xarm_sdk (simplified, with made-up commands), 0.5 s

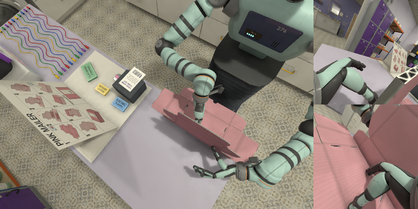R 475 -33 865, 0 1 -100, 91 42 1, 81, tips 13 -11 103, 18 89 104, 4 89 106. L 620 77 937, -13 -96 -27, -99 11 6, 81, tips 12 14 102, 18 -89 104, 3 -90 105. Base. Camera 698 -23 1591, -21 -26 -94, -61 79 -9
right.set_servo_cartesian([474.6, -32.8, 864.8, 179.5, -0.6, 114.8])
right.set_gripper_position(850)
right.move_thumb(13.0, -10.6, 103.2)
right.move_index(17.8, 89.3, 104.2)
right.move_middle(3.6, 89.0, 105.8)
left.set_servo_cartesian([620.1, 77.0, 937.1, 168.2, -74.1, -85.2])
left.set_gripper_position(850)
left.move_thumb(11.8, 13.6, 101.6)
left.move_index(17.8, -89.2, 104.2)
left.move_middle(3.1, -89.8, 105.3)
base.move(0.0, 0.0, 0.0)

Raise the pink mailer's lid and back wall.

right.set_servo_cartesian([475.7, -34.0, 860.7, 180.2, -0.6, 114.5])
right.move_thumb(12.6, -10.3, 103.3)
right.move_index(17.8, 89.0, 104.3)
right.move_middle(1.7, 92.1, 105.7)
left.set_servo_cartesian([685.3, 81.3, 905.3, 114.8, -79.2, -25.3])
left.move_thumb(10.6, 12.4, 102.6)
left.move_index(17.8, -89.0, 104.3)
left.move_middle(2.6, -90.3, 105.3)
base.move(0.1, 0.1, 0.0)
